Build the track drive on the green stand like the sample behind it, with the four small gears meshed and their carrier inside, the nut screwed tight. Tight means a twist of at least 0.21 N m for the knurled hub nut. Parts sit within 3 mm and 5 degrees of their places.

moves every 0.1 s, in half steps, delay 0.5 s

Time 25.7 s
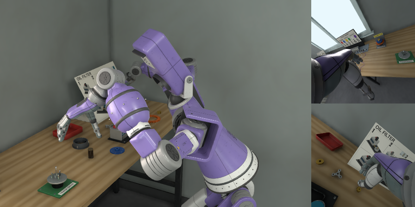C522 R451701770500600500410500544020t515530624i523564626m506564626r490540566e545644740 L443643532500600500600500507096t515512623i521394624m504394625r487393622e508645496

R501560503502504501500
R500534500
hold
hold
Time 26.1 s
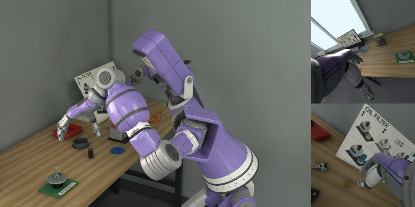C522 R456711785501600499413501550020t515530624i523564626m506564626r490540566e542648741 L443643532500600500600500507096t515512623i521394624m504394625r487393622e508645496

hold
hold
hold
R501500498
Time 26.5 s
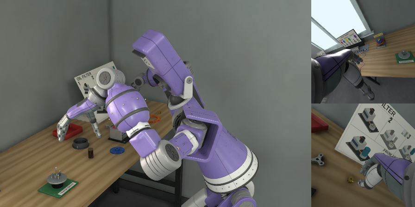C522 R456722786500600500414500552020t515530624i523564626m506564626r490540566e539650741 L443643532500600500600500507096t515512623i521394624m504394625r487393622e508645496

hold
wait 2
R495512492t500494500i500506500m500505500
R489526483500504500500t500491500i500509500m500509500
R487536478
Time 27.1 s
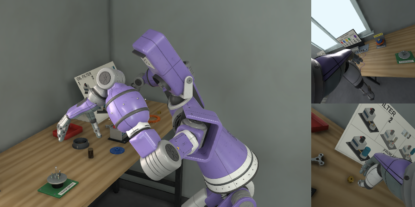C522 R456722786500600500414500552020t515530624i523564626m506564626r490540566e539650741 L443643532500600500600500507096t515512623i521394624m504394625r487393622e508645496

R488538481500504500500
R494536489
R498534495
R501528498
R500520500
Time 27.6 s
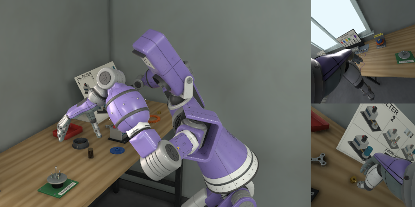C522 R455725784500600500415500553032t515523624i524571626m506571626r490540566e538650741 L443643532500600500600500507096t515512623i521394624m504394625r487393622e508645496

R502512501
hold
hold
hold
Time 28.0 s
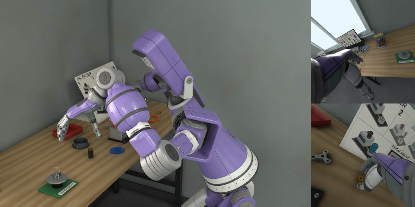C522 R454732781500600500416500554037t515521624i524573626m506573626r490540566e536651742 L443643532500600500600500507096t515512623i521394624m504394625r487393622e508645496

Rt500505500i500495500m500494500
hold
Rt500505500i500494500m500494499
Rt500504500i500494500m500494499
Rt500503500i500494500m500494500
Rt500504500i500494500
